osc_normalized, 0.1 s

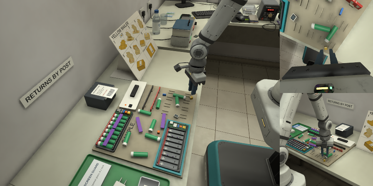R 448 -40 817, -1 1 -100, 45 -89 -1, 20. Base. Camera 515 664 1408, 20 -72 -66, -97 -23 -5

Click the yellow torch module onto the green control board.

[-0.006, 0.003, -0.019, 0.000, 0.000, 0.000, 0.64, 0.000, 0.000, 0.000]
